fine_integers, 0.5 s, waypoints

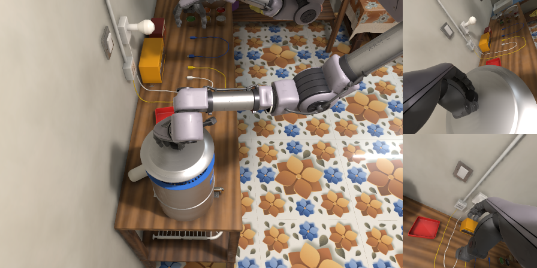R 480 -340 1215, 0 0 -100, 92 -39 0, 76, tips 15 1 124, 25 92 126, 5 92 125, -11 40 66, -27 38 60. L 600 98 1117, 0 0 -100, -46 89 0, 25, tips 15 -27 124, 22 -66 126, 5 -67 126, -12 -59 122, -31 -60 109. Base. Camera 588 653 1923, -7 -58 -81, -98 17 -4
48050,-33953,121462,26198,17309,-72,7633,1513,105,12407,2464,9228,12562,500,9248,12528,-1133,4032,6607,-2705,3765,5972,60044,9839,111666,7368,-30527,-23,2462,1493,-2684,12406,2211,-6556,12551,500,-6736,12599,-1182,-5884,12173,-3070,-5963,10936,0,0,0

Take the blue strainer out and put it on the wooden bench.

48066,-33955,121474,26196,17307,-69,7653,1520,76,12405,2447,9247,12559,500,9231,12528,-1124,4040,6607,-2687,3723,5917,60055,9835,111724,7365,-30529,-22,967,1795,-5188,11606,2112,-5062,12040,500,-5469,12118,-1208,-5874,12175,-3054,-5961,10937,-148,-1065,402
